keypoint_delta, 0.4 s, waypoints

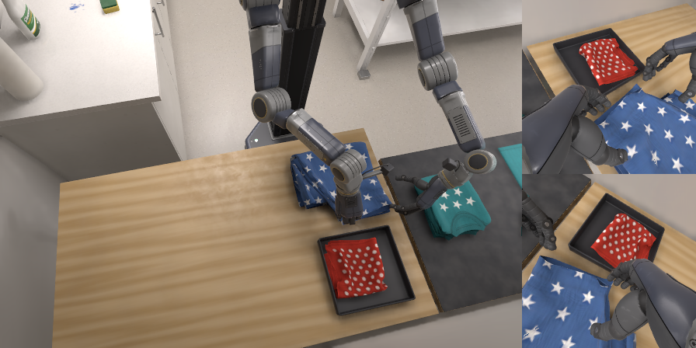R 293 917 310, 14 90 41, 20 38 -90, 75, tips 15 2 124, 21 92 125, 4 92 125, -12 93 121, -27 90 109. L 448 917 339, -62 68 39, 18 -36 92, 75, tips 15 -2 124, 21 -92 125, 4 -92 126, -12 -92 122, -28 -94 107. Base. Camera 1852, 1 92 40, 100 -1 0

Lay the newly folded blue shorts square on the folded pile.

R500475499500502497498499505t500500500i500500500m500499500r500500500l500503499 L501475500499501497501498505t500501500i500500500m500500499r500500500l500500500 B500500500
